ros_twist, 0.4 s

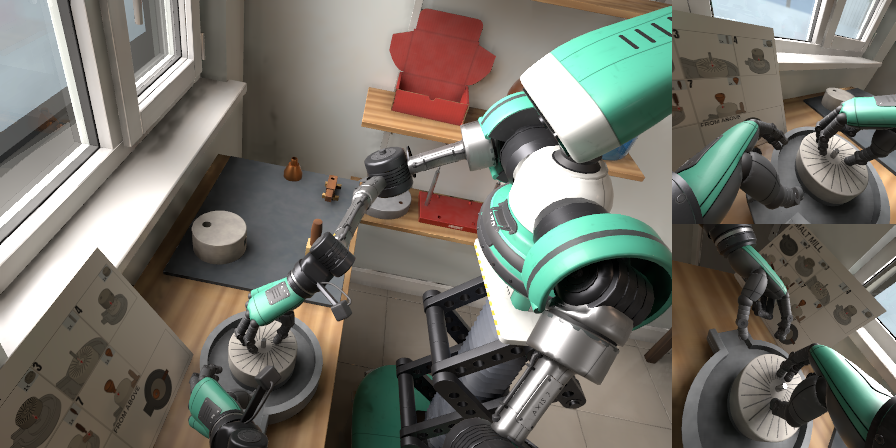R 506 163 102, 5 2 -100, 90 42 5, 32, tips 15 23 124, 24 69 126, 7 70 125, -10 40 63, -22 39 57. L 542 258 103, -23 -67 -71, -94 34 -1, 65, tips 15 -6 124, 24 -87 125, 7 -86 125, -10 -40 66, -21 -39 59. Base. Camera 454 682 849, -6 -76 -64, -99 -5 14

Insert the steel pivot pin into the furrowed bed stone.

right_twist: {linear: {x: 0.000, y: 0.000, z: 0.000}, angular: {x: 0.00, y: 0.00, z: 0.00}}
right_gripper: {position: 0.077}
right_thumb: {thumb_x: 0.000, thumb_y: -0.032, thumb_z: -0.001}
right_index: {index_x: 0.000, index_y: 0.034, index_z: 0.000}
right_middle: {middle_x: 0.000, middle_y: 0.027, middle_z: 0.000}
right_ring: {ring_x: 0.000, ring_y: 0.001, ring_z: 0.009}
right_little: {little_x: 0.002, little_y: 0.002, little_z: 0.003}
left_twist: {linear: {x: 0.000, y: 0.000, z: 0.000}, angular: {x: 0.00, y: 0.00, z: 0.00}}
left_gripper: {position: 0.065}
left_thumb: {thumb_x: 0.000, thumb_y: 0.000, thumb_z: 0.000}
left_index: {index_x: 0.000, index_y: 0.000, index_z: 0.000}
left_middle: {middle_x: 0.000, middle_y: 0.000, middle_z: 0.000}
left_ring: {ring_x: 0.000, ring_y: 0.000, ring_z: 0.000}
left_little: {little_x: 0.000, little_y: 0.000, little_z: 0.000}
cmd_vel: {linear: {x: 0.000, y: 0.000}, angular: {z: 0.000}}
